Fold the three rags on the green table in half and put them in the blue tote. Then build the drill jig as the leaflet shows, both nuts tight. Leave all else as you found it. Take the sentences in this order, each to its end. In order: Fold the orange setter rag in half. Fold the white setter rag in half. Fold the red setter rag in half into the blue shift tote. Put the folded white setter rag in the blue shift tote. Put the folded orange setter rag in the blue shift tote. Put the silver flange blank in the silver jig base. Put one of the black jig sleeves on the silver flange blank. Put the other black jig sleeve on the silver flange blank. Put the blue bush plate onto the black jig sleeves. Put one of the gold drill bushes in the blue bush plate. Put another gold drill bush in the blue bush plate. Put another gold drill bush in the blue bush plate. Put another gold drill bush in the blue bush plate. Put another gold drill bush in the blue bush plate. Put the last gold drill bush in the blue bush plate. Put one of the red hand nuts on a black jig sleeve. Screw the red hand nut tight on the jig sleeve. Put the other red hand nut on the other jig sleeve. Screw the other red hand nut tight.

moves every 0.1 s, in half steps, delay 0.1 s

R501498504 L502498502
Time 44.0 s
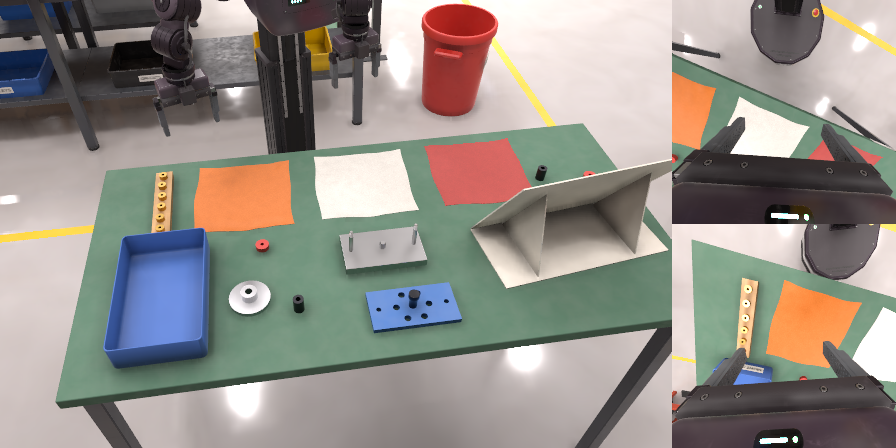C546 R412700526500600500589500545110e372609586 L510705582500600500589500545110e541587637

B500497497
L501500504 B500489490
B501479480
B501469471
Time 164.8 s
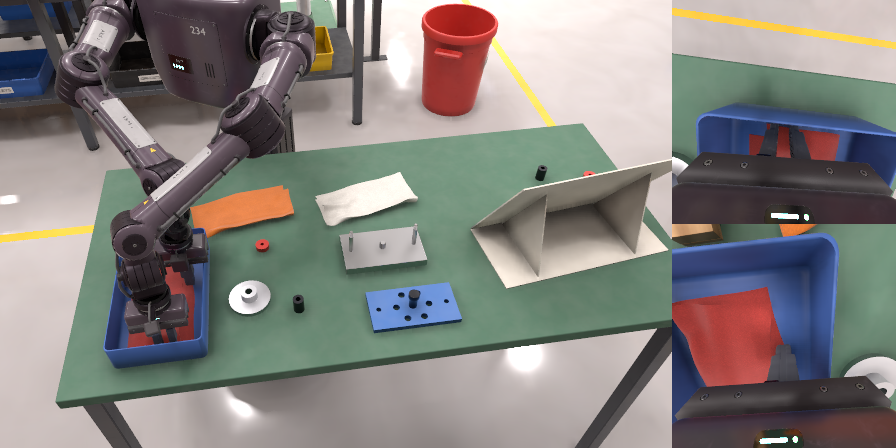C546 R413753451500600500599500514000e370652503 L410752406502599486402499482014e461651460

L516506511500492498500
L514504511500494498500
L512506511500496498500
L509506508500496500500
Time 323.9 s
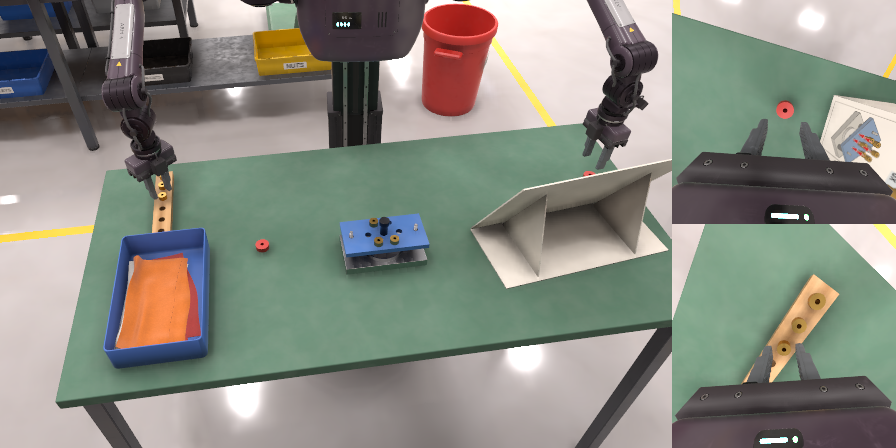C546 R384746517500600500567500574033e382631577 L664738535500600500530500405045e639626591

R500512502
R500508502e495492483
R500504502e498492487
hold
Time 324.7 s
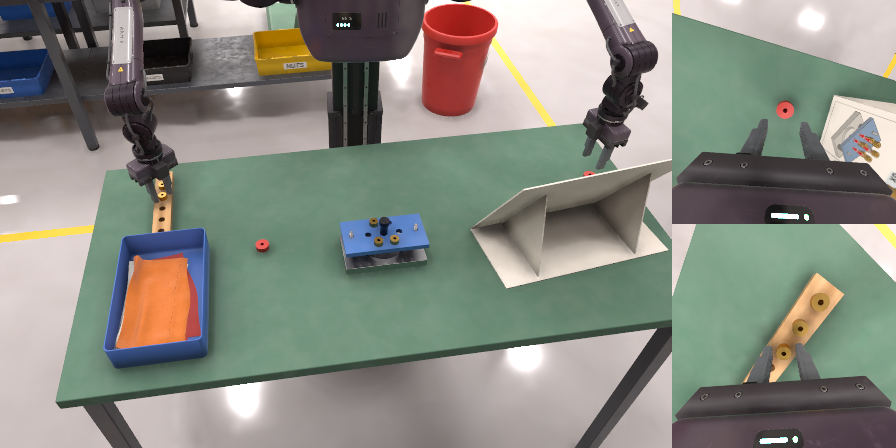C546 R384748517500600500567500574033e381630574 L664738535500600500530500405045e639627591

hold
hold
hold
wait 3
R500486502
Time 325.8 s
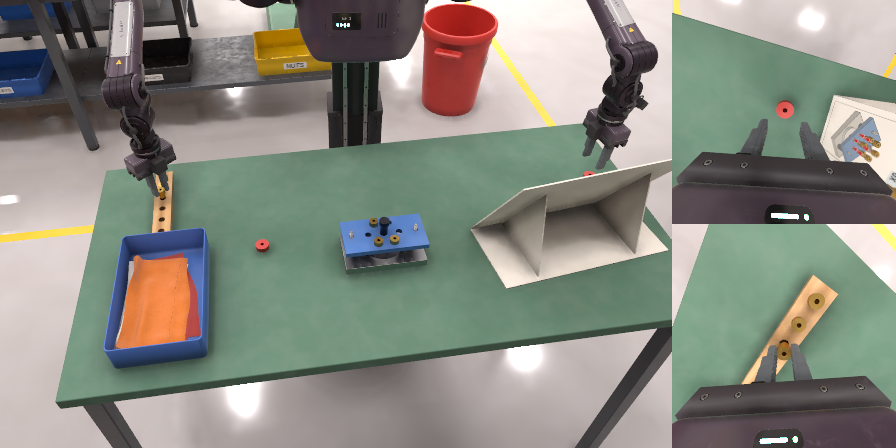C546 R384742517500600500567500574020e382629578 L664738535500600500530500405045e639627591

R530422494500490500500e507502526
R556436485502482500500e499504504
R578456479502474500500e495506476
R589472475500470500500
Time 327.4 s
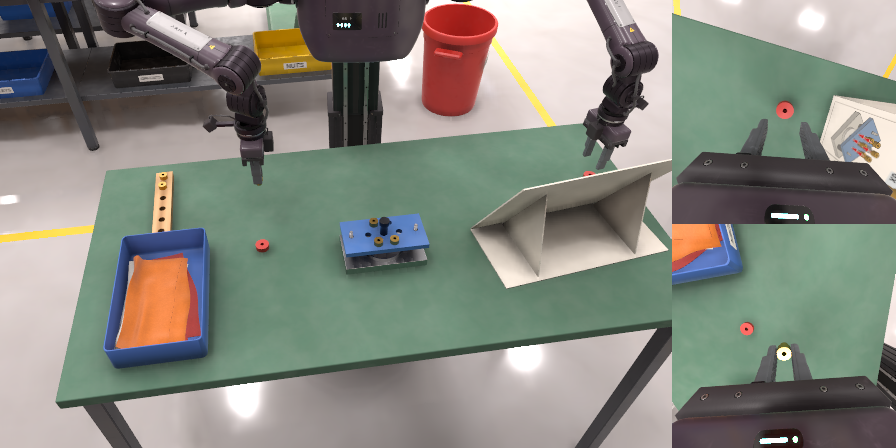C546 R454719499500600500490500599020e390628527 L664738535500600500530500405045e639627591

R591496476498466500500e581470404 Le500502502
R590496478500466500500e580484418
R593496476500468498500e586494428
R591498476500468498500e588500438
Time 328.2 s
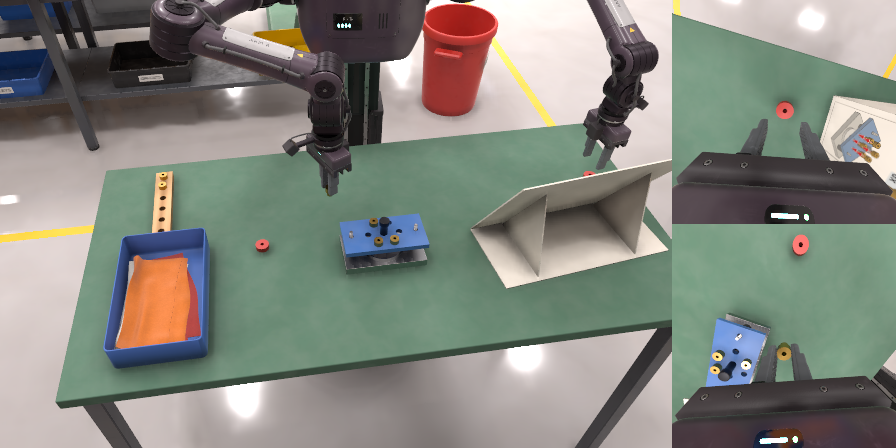C546 R496718488500600500442500582020e427623494 L664739535500600500530500405045e639627591

R593498476500474498500e602474478
R591506476498474498500e599496486
R584520478498478500500e594514491
R560534484498484500500e570520496
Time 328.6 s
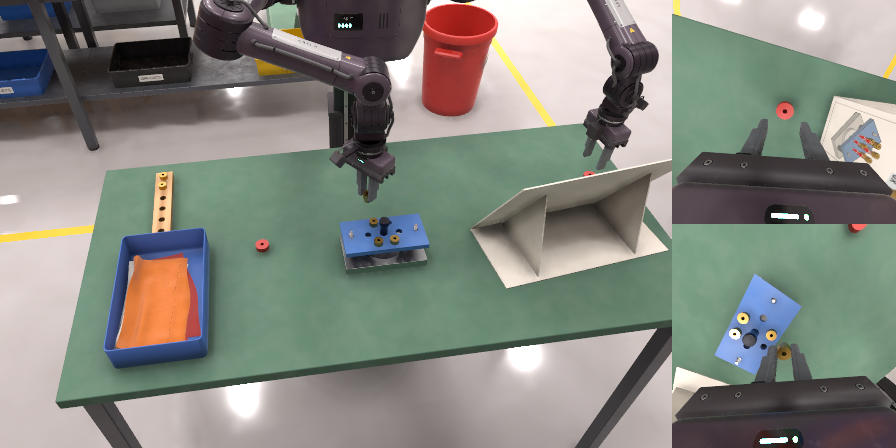C546 R517719483500600501426499567020e449620489 L665739535500600500530500405045e639626591

R537544491498490498500 Le502502498
R517540497498494498500
R504532499
R498518502
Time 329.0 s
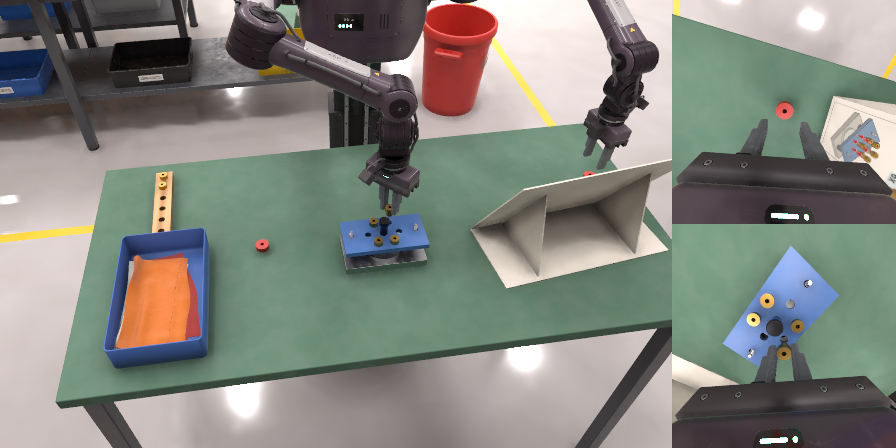C546 R527727480500600500420500560020e461624488 L665738535500600500530500405045e639627592

hold
hold
hold
hold
hold
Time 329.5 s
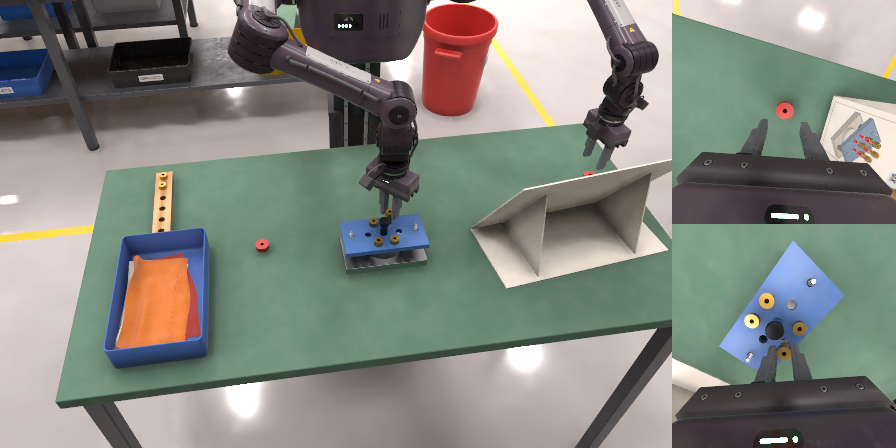C546 R527730480500600500420500560020e462626488 L664739535500600500530500405045e639627592

R496498501
hold
hold
R497498504
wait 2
R498502502
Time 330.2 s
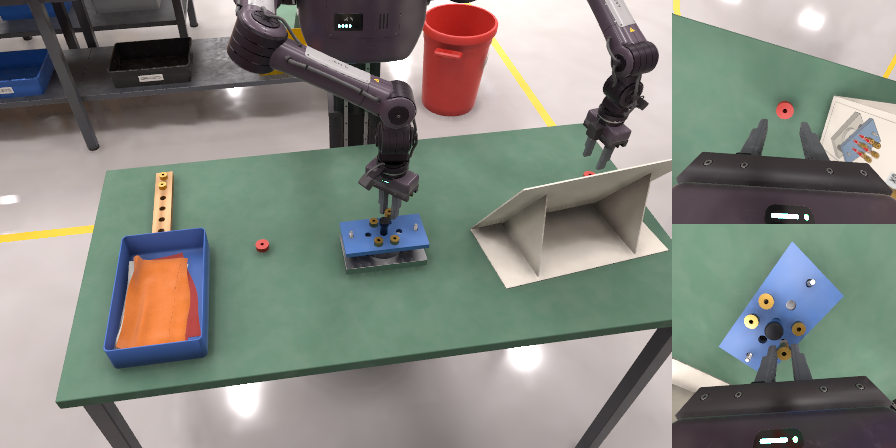C546 R527730480500600500420500560020e461626488 L664739535500600500530500405045e639627592

R498506502
R497508504
R497508504
R497506504
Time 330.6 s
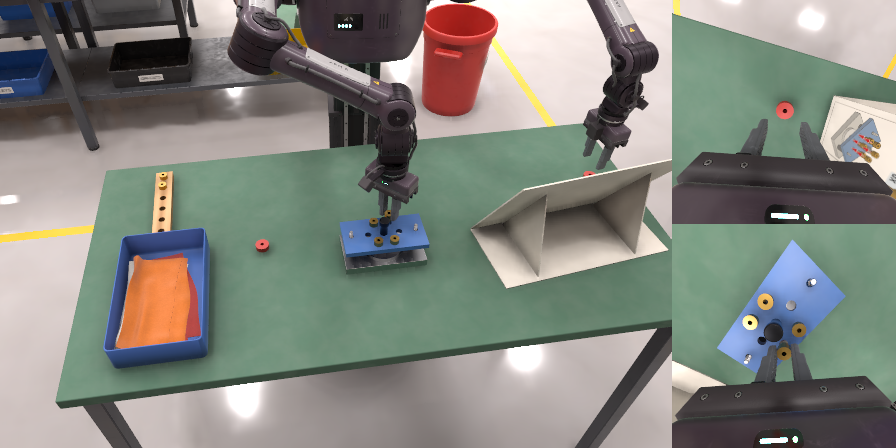C546 R527731480500600500420500560020e462627488 L664739535500600500530500405045e639627592

R498506502
R498508502
R497508504
R497506504
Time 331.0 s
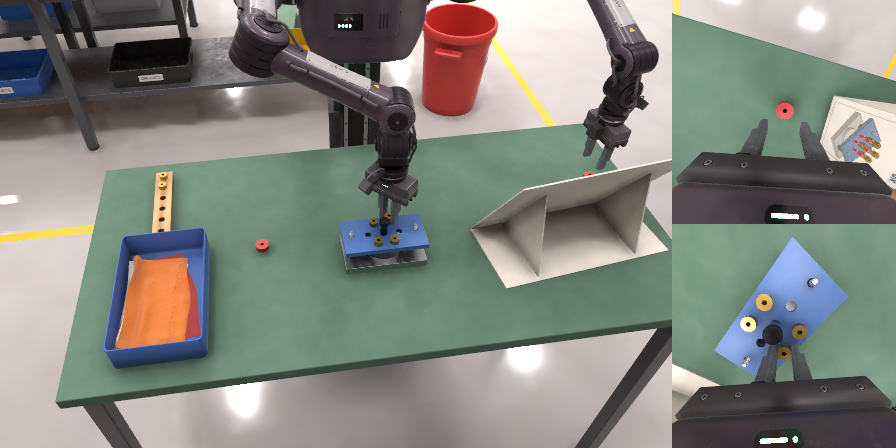C546 R527733480500600500420500560020e462628488 L664739535500600500530500405045e639627592

R500506502
R500508502
R498508502
R498506502
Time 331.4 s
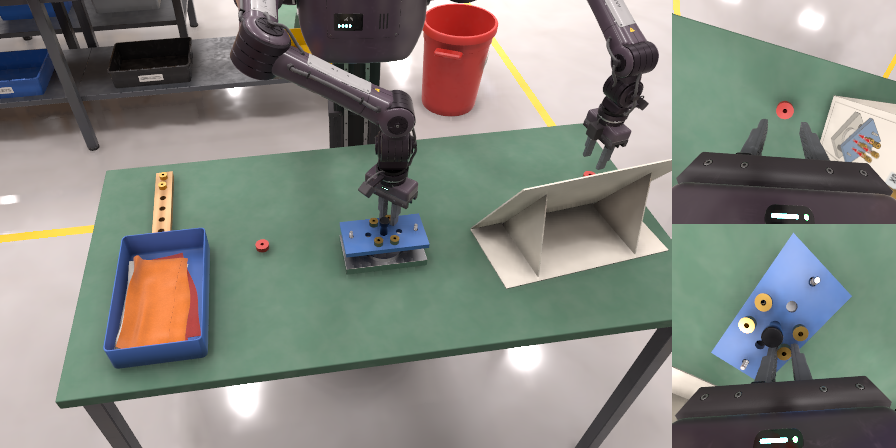C546 R527735480500600500420500560020e462629488 L664739535500600500530500405045e639627592

R497506504
R497504504
R498498502
hold
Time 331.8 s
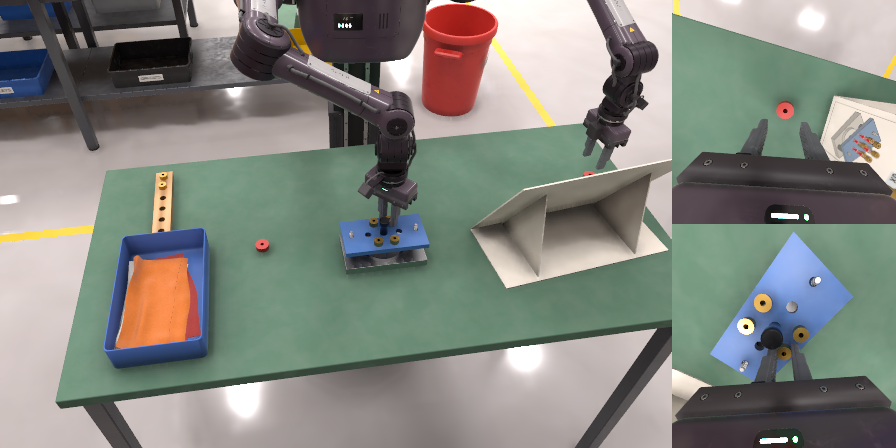C546 R527736480500600500420500560020e463630489 L664738535500600500530500405045e639627592

hold
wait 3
R497498504500500500510
R497498504500500500507
hold
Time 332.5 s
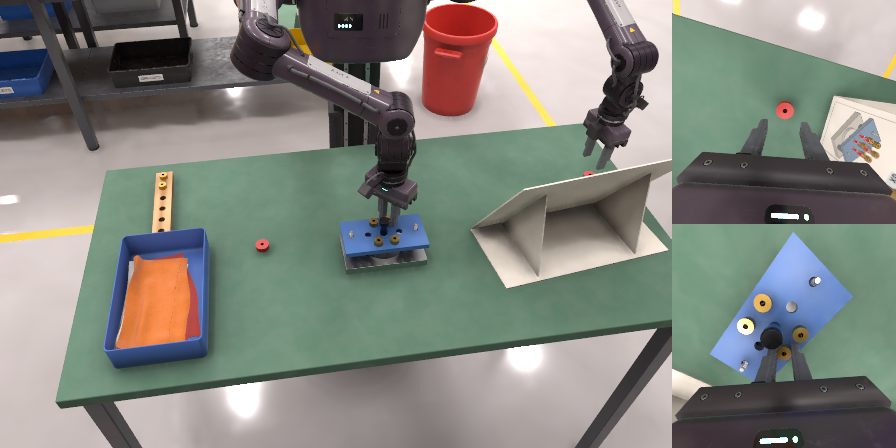C546 R527736480500600500420500560020e462630489 L664738535500600500530500405045e639627592

hold
hold
hold
hold
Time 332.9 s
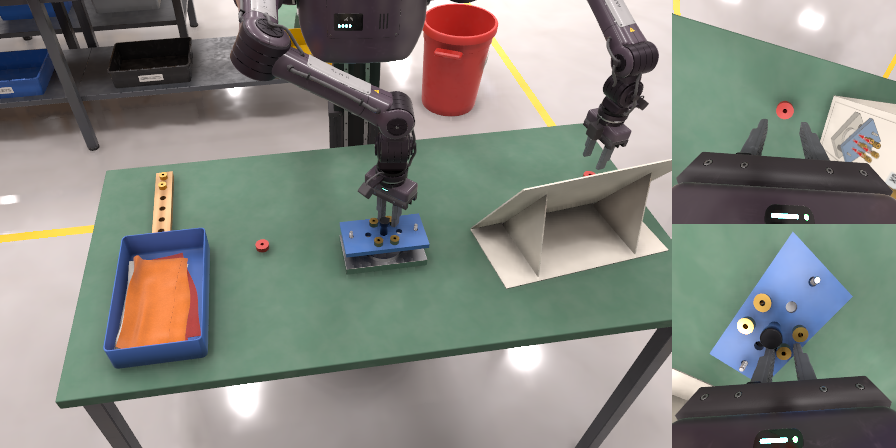C546 R527736480500600500420500560027e462630489 L664739535500600500530500405045e639627592

R498486502
R498470502
R498450502
R491440504500502500500
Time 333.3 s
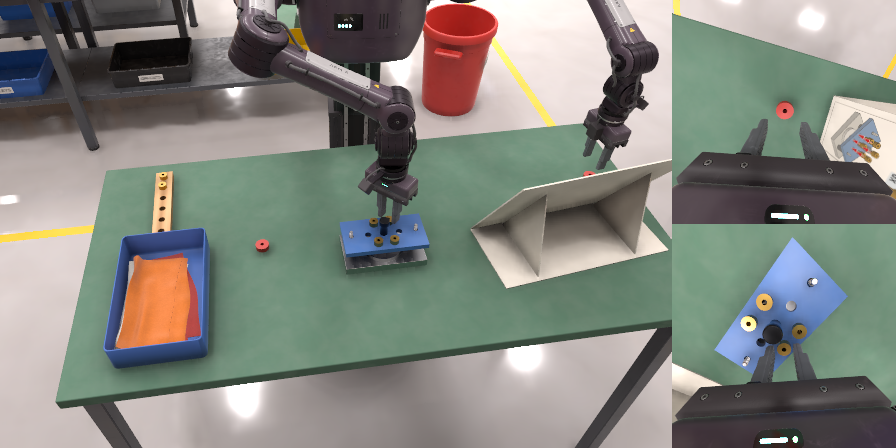C546 R527731480500600500420500560027e462628488 L664739535500600500530500405045e639627592

R460450514500512500500
R427466526500522500500
R410480533500526500500
R403492533502528500507e414492513
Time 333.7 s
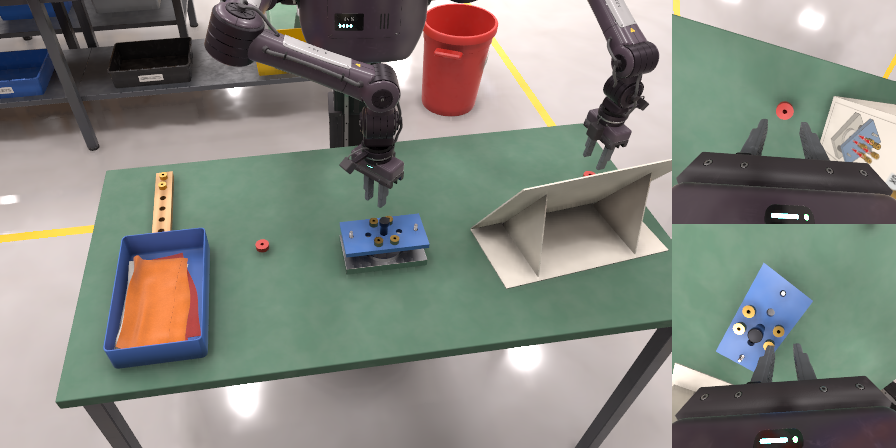C546 R516722483500600499428501569027e451622489 L665739535500600500530500405045e639627592

R403500533502530500500e414494519
R405502534500530500500
R407502534500532500500
R407504534502532502500
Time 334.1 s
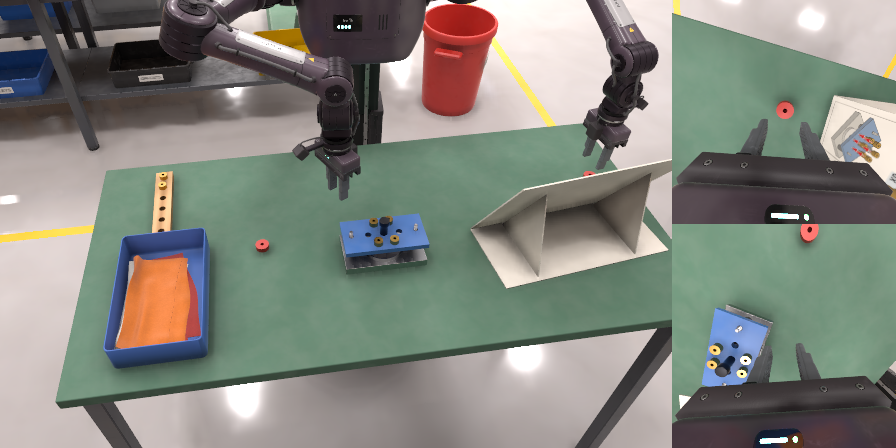C546 R495721490501600500445501584034e430621493 L664738535500600500531500405045e639627592

R407506534502532502500
R408504532500532500500e420500553
R408504532500532500500
R412504531500532500500
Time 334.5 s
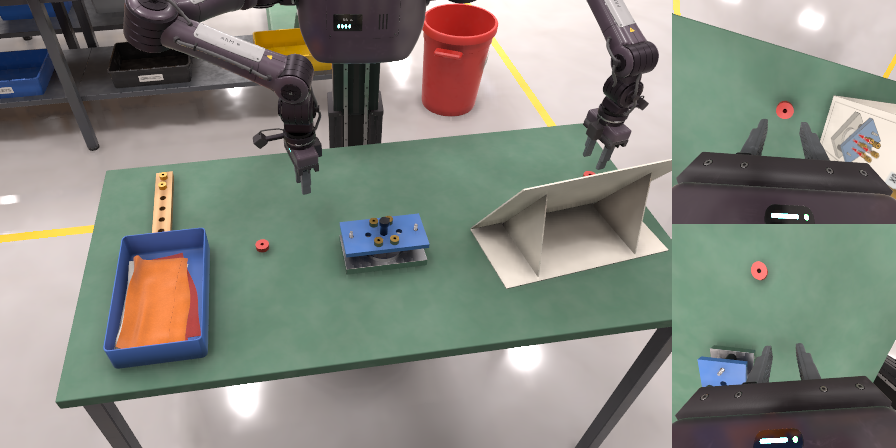C546 R475722497500600500468500595034e411622503 L664738535500600500530500405045e639627591

R412504531500530500500
R410504531500530500500
R412506531500532500500
R412506531500532502500
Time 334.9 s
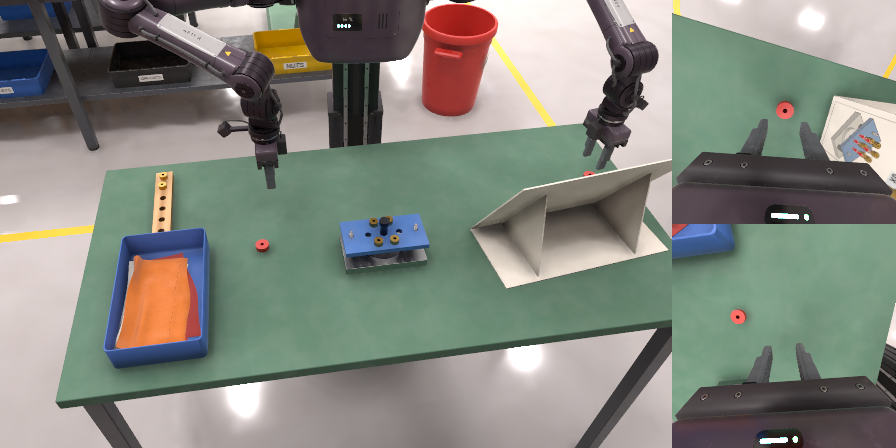C546 R456724503501600500491500600034e393624522 L664738535500600500530500405045e639627591

R410506533502532502500
R412506531500532500500
R410506531500532500500
R408506532500532500500
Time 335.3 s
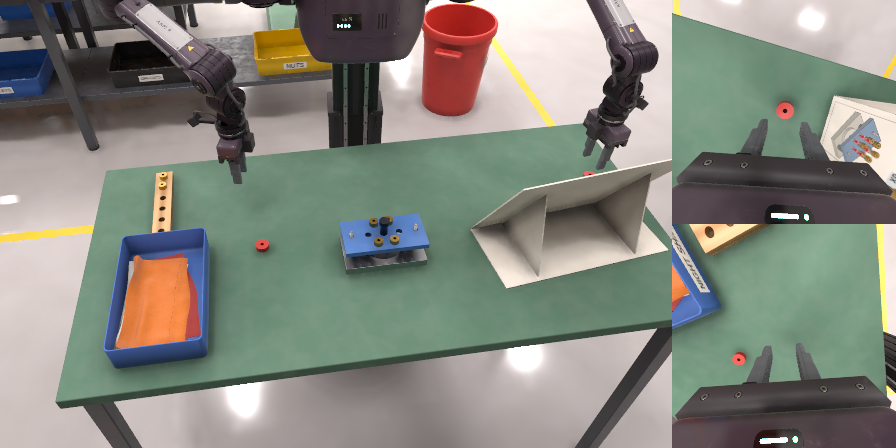C546 R436725510500600500516500599034e382629548 L664738535500600500530500405045e639627591

R406506532500532500500e499510612
R406506532500532502500
R405506534500532502500
R408506532500530502500e515492575
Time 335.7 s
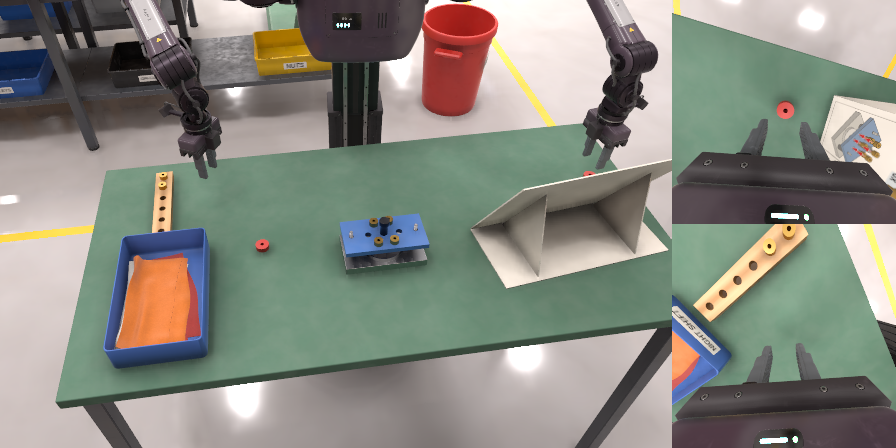C546 R416726517500600500540500592034e381631574 L664738535500600500530500405045e639627591

R405506534500528500500
R406508532500526500500
R408518530500524500500
R414530529500522502500
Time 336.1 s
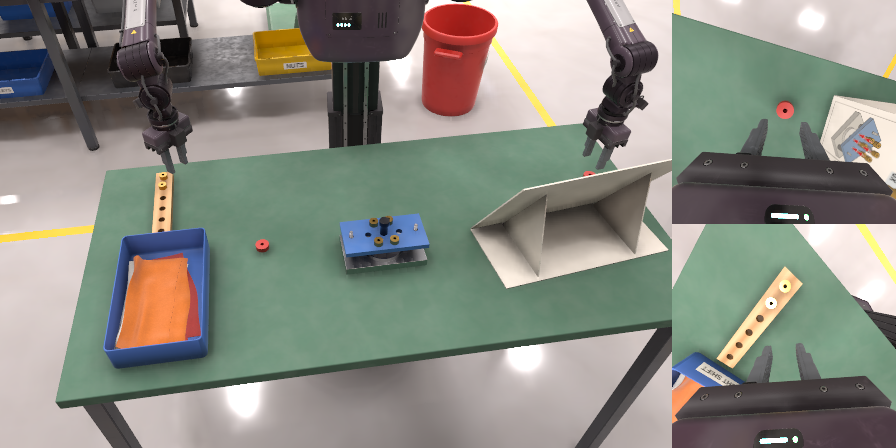C546 R395728523500600500559500581034e385630589 L664738535500600500530500405045e639627591

R438544524500516502500e503504507 Le500500498
R460550516500510500500e498506491
R480544506e495508483
R493534503
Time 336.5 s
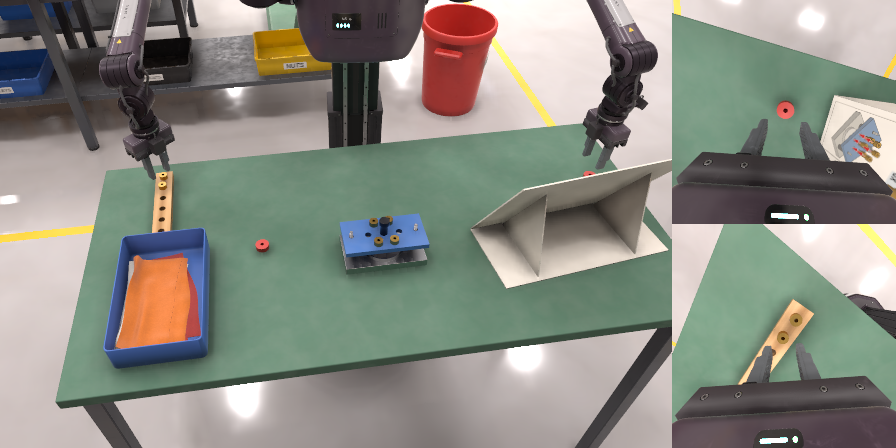C546 R382738527500600500567499574034e386630590 L664738535500600500530500405045e639627591

R500518502
hold
hold
R500498502
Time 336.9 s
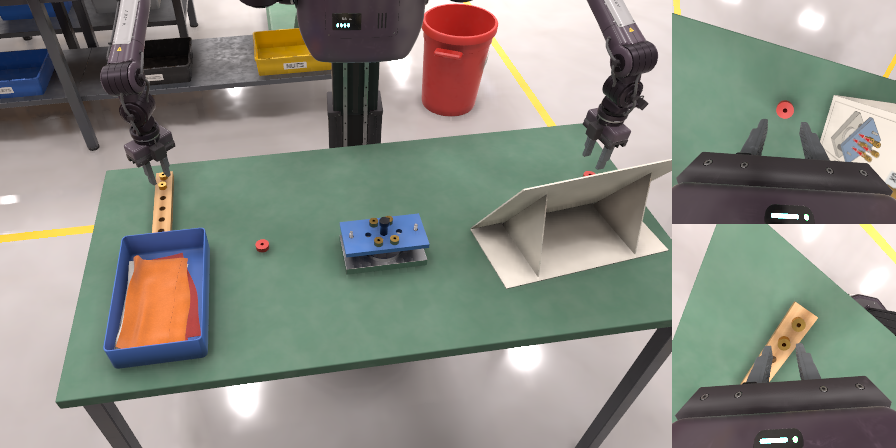C546 R382742527500600500567500574034e385630588 L664738535500600500530500405045e639626591

hold
hold
R500500500
R502500500
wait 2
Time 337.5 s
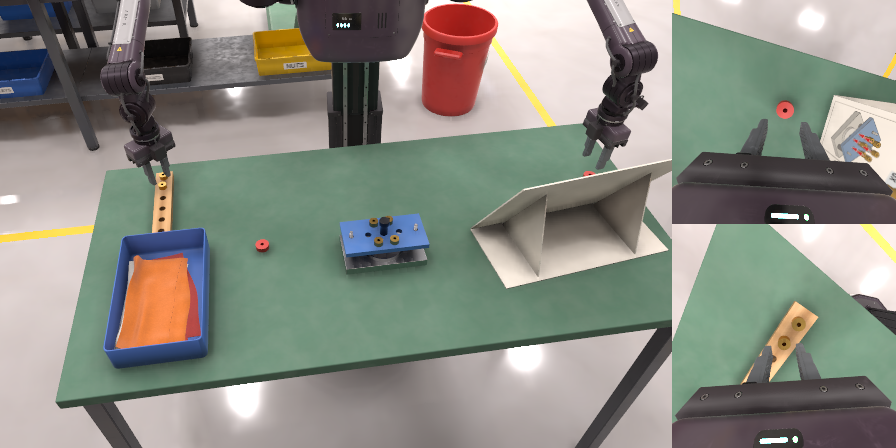C546 R382742527500600500567500574034e385630588 L664738535500600500530500405045e639626591

hold
R500504502
R500510502
R500514502
R500518502
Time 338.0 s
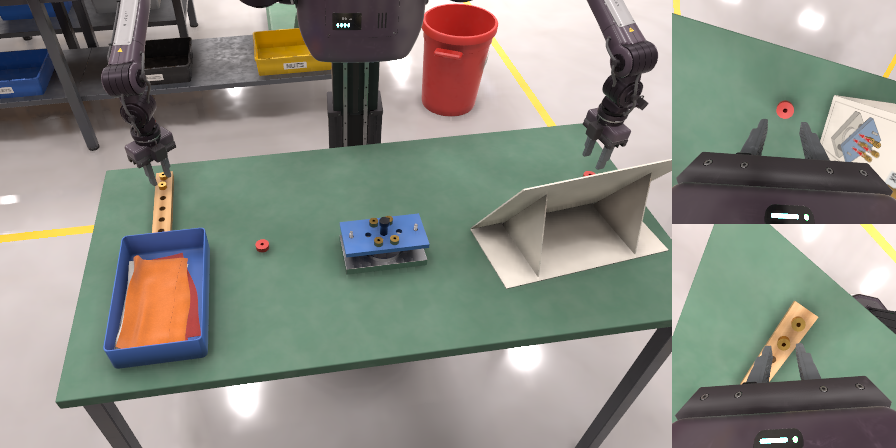C546 R382743527500600500567500574034e385630588 L664738535500600500530500405045e639626591

R500520502
R500518502
R500514502
R500510502
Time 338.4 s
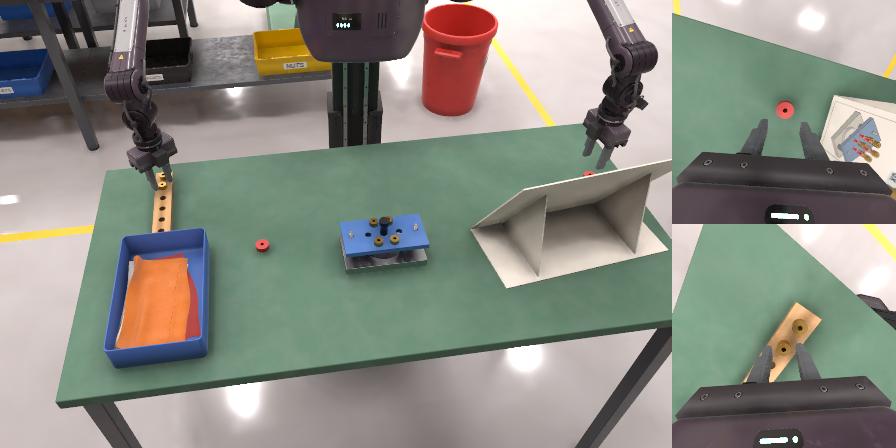C546 R382747527500600500567500574034e384631585 L664738535500600500530500405045e639626591

R500506502
hold
hold
hold
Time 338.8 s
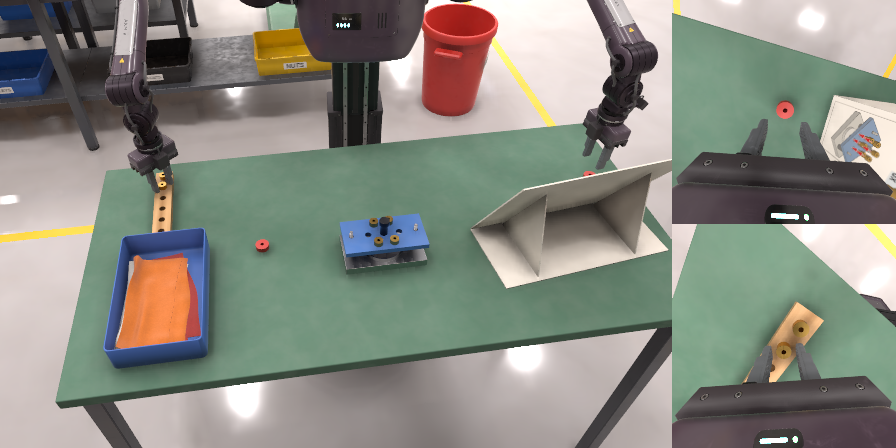C546 R383748527500600500567500574034e383631584 L664738535500600500530500405045e639626591

R500498502500500500467
hold
hold
hold
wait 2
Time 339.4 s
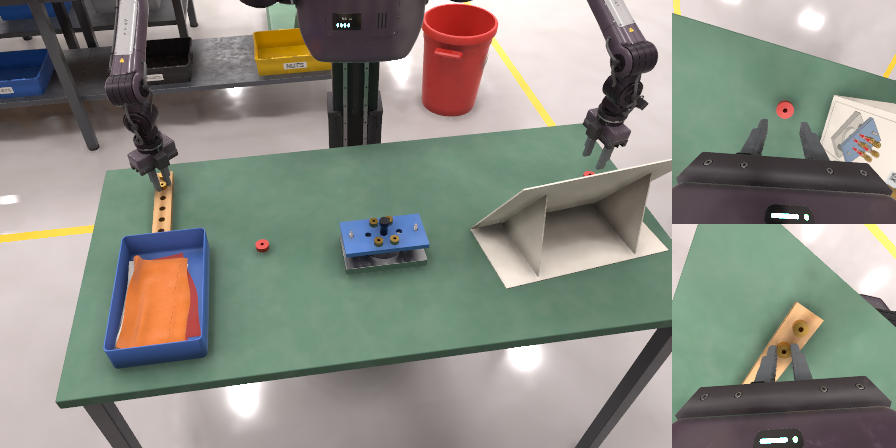C546 R383748527500600500567500574020e383631584 L664738535500600500530500405045e639626591

R500500502
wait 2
R500486502
R500470502
R499452504e511502535
R502438502
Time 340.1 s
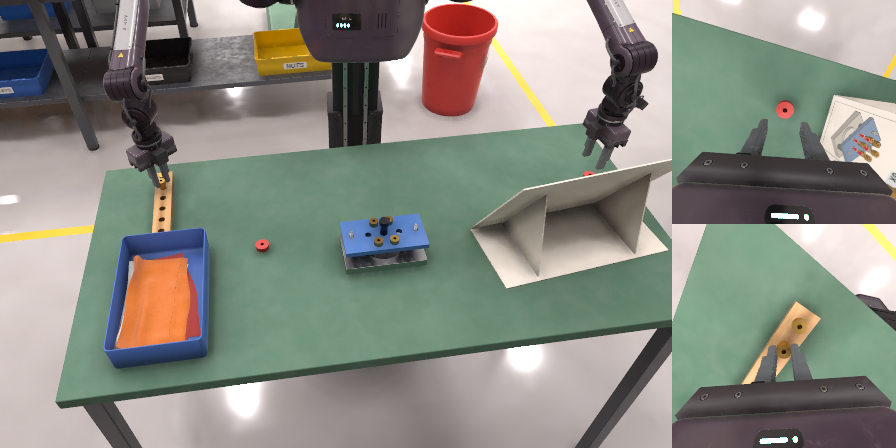C546 R383744527500600500567500574020e384630586 L664738535500600500530500405045e639626591

R515426497500498500500
R533422490500496500500
R557438479500492500500
R577460471500486500500e489490473
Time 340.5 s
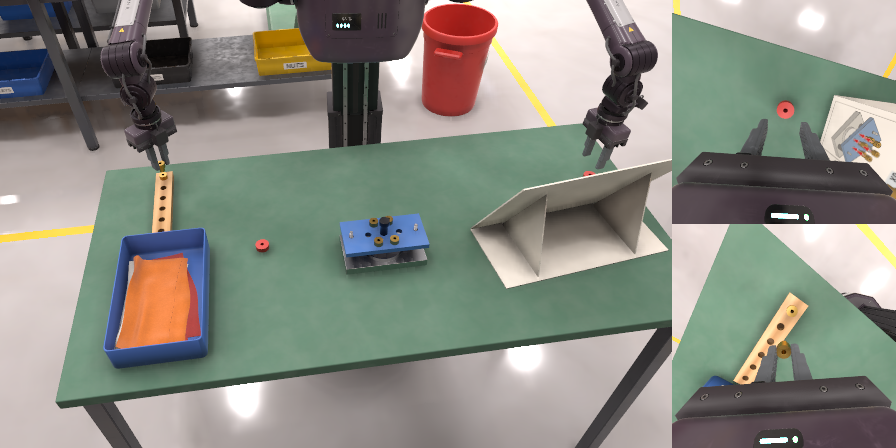C546 R387728526500600499565501576020e387629593 L664738535500600500530500405045e639627591

R588474467502484500500
R590480467500484500500
R590484467500484500500
R590486467500484498500
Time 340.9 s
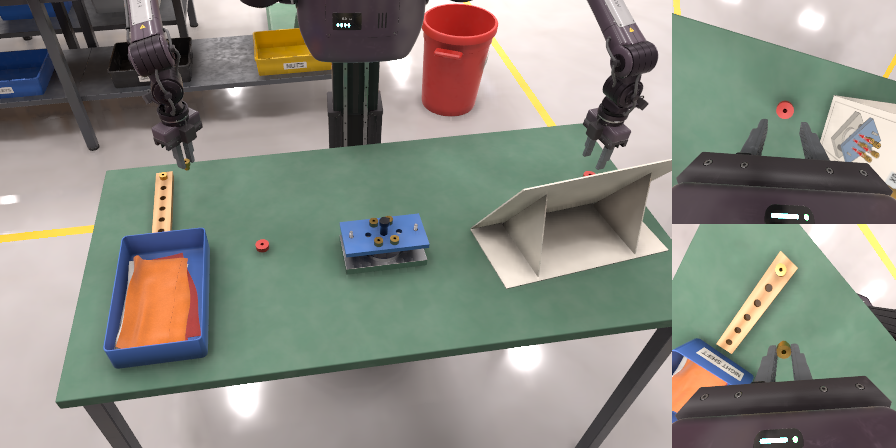C546 R407722518499600500556501583020e384628585 L664738535500600500530500405045e639626590

R590490467500484498500
R592492468500484500500
R592492468500484500500
R592494468500484498500
